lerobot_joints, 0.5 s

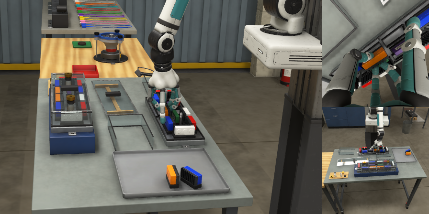R joints -12 42 118 -13 30 -162, 464 55 928, -13 -15 -98, -99 -9 14, 23, tips 0 -21 146, 99 -32 140, 11 16 146, -11 16 146, -90 -29 145. Torso joints 836. Base. Camera 696 1819 1583, -11 -93 -35, -99 10 5
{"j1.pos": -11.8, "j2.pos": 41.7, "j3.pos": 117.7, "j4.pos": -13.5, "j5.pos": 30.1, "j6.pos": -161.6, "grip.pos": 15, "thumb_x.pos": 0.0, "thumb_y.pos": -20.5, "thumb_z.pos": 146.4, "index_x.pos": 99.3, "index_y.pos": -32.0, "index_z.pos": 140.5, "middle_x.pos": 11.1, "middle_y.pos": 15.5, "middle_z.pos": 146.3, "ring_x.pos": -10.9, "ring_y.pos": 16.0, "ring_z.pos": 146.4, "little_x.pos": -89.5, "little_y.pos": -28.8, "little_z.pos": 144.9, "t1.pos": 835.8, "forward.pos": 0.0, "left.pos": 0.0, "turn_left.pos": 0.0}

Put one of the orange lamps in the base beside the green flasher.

{"j1.pos": -11.8, "j2.pos": 42.2, "j3.pos": 117.7, "j4.pos": -13.6, "j5.pos": 29.0, "j6.pos": -160.9, "grip.pos": 6, "thumb_x.pos": 0.0, "thumb_y.pos": -3.1, "thumb_z.pos": 137.1, "index_x.pos": 99.7, "index_y.pos": -32.1, "index_z.pos": 140.2, "middle_x.pos": 5.3, "middle_y.pos": 1.2, "middle_z.pos": 138.3, "ring_x.pos": -6.9, "ring_y.pos": 2.0, "ring_z.pos": 139.4, "little_x.pos": -89.2, "little_y.pos": -28.7, "little_z.pos": 145.1, "t1.pos": 835.8, "forward.pos": -0.1, "left.pos": 0.1, "turn_left.pos": 0.0}
